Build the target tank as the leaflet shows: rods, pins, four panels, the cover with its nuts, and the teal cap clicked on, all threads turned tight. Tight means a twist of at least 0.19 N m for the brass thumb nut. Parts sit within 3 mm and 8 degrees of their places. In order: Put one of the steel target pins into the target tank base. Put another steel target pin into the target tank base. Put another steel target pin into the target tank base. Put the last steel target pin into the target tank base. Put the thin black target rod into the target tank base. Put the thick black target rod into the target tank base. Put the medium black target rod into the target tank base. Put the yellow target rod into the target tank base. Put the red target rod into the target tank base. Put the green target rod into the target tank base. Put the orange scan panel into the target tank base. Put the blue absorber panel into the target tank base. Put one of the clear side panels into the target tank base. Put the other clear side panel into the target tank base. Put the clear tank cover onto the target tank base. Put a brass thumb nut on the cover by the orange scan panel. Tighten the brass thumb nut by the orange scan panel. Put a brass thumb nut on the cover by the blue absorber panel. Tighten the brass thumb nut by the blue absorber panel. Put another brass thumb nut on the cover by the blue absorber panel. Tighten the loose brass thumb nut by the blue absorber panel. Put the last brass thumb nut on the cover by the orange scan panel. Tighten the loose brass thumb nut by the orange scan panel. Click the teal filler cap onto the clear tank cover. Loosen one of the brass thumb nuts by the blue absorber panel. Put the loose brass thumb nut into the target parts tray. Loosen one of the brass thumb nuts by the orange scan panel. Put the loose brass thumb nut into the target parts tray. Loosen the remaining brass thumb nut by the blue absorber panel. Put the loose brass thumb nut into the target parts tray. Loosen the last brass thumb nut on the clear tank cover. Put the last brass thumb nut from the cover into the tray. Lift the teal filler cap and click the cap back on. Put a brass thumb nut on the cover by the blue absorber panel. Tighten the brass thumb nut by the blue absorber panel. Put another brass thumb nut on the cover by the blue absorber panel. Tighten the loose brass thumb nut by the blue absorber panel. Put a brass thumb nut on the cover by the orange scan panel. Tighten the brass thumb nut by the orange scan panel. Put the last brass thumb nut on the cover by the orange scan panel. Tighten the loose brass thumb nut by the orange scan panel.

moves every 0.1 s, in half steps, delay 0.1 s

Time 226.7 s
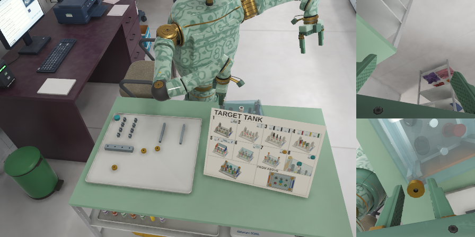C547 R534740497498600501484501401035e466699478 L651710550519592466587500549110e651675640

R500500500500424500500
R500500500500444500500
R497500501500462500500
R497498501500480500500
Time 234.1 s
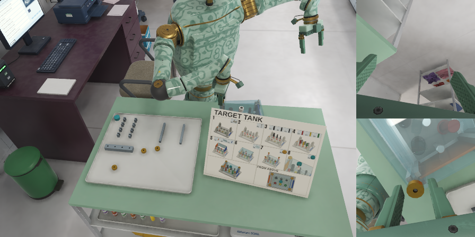C547 R534740497498600501474500403036e466699478 L651710550519592466587500549110e651675640

R499498502500426500500
R499500502500444500500
R500500500500462500500
R500500500500480500500
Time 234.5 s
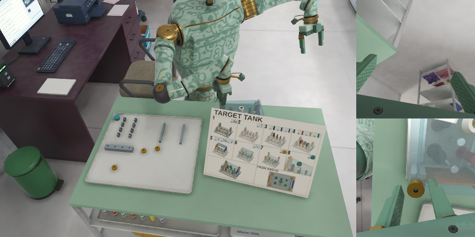C547 R534740497498600501530501405036e467704479 L651710550519592466587500549110e651675640

hold
hold
R499498502500500500464
hold
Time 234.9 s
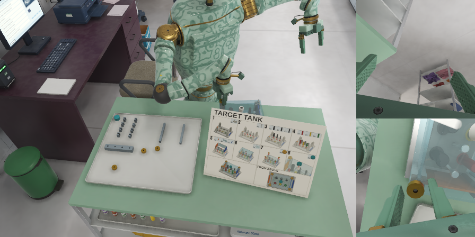C547 R534741497498600501539501408036e467705479 L651710550519592466587500549110e651675640

hold
hold
R500500500500508500500
R498500499500544500500
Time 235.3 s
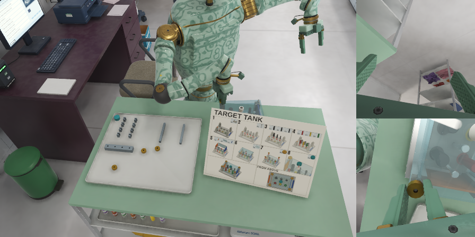C547 R534740497498600501539501408023e467705479 L651710550519592466587500549110e651675640

R498500499500584500500
R498500499500604500500
R498500499500610500500e494470493
R498500499500608500500
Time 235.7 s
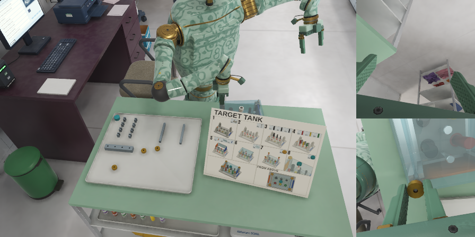C547 R534741497498600501488501401022e466700478 L651710550519592466587500549110e651675640

R498500499499608502500
R498500499499608502500
R498500499500608500500e499472497
R500500500500606500500
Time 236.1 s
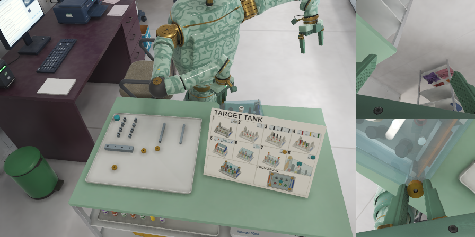C547 R534741497499600501420500440022e465693477 L651710550519592466587500549110e651675640

R500500500500608500500
R500500500500608500500
R500500500500606500500
R500500500500606500500
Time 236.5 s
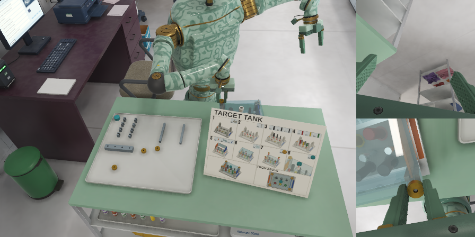C547 R533741497500600500401500517022e464687476 L651710550519592466587500549110e651675640

R500500500500608500500e503476499
R500500500500608500500
R500500500500608500500
R500500500500608500500
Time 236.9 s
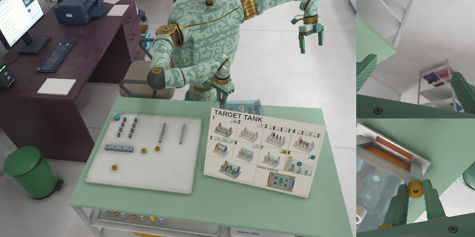C547 R533741497500600499443501582022e465681476 L651710550519592466587500549110e651675640

R500500500500608500500
R500498500500606500500
R500498500500606500500
R500500500500606500500e504478502
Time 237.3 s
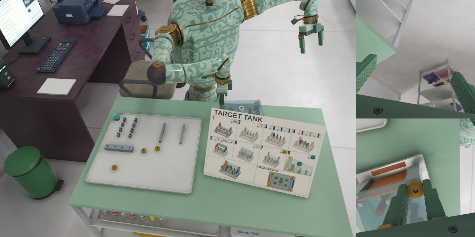C547 R533741497499600498521502598022e466674476 L651710550519592466587500549110e651675640

R500500500500608500500
R500500500500610500500
R500500500500606500500
R500500500500598500500
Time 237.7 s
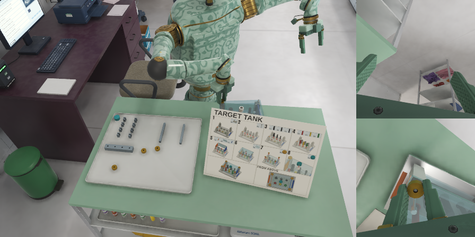C547 R533741497498600499585503553022e467668477 L651710550519592466587500549110e651675640

R500500500500588500500
R500500500500574500500
R500500500500556500500
R500498500500532500500
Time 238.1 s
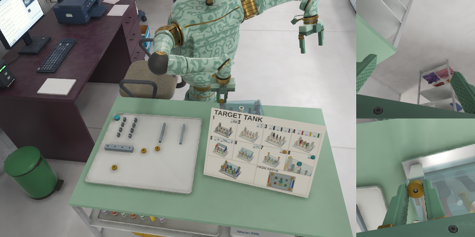C547 R533741497497600499599503490022e469663478 L651710550519592466587500549110e651675640

hold
hold
R500498500500500500513
hold
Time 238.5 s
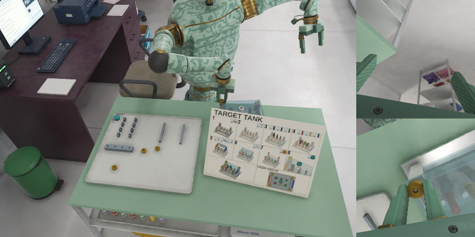C547 R533741497497600499597502476022e469661478 L651710550519592466587500549110e651675640

hold
hold
R500500500500492500500
R500500500500454500500
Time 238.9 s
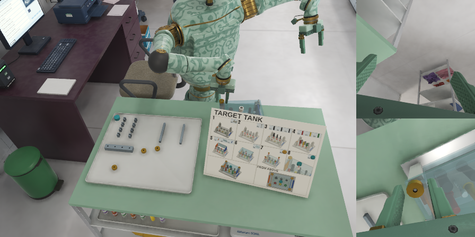C547 R533741497497600499597502475035e469661478 L651710550519592466587500549110e651675640

R499500502500412500500
R497500501500392500500e490536493
R498500499500388500500
R498500499500388500500
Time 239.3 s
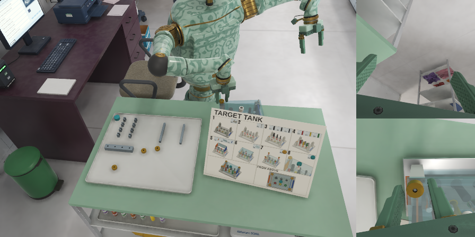C547 R533741497498600499596502529035e468666477 L651710550519592466587500549110e651674640

R500500500498388499500
R502500501498390499500
R499500502499390502500
R499500502499390502500
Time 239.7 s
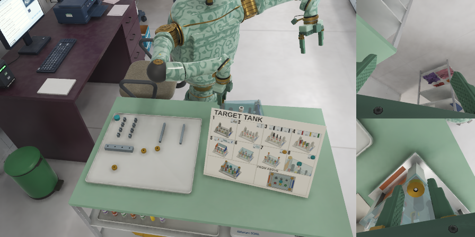C547 R534741497499600498542502591035e466673476 L651710550519592466587500549110e651674640

R500500500500388500500
R500500500500388500500e494538498
R499500502500388500500
R499500502500390500500
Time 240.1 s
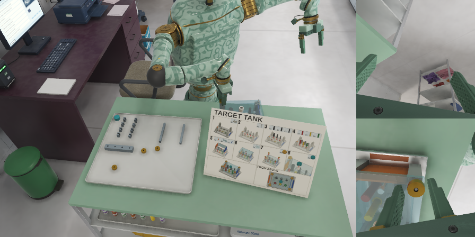C547 R534741497500600499461501592035e465679476 L651710550519592466587500549110e651675640

R500498500500390500500
R499500502500390500500
R499500502500390500500
R500500500500390500500
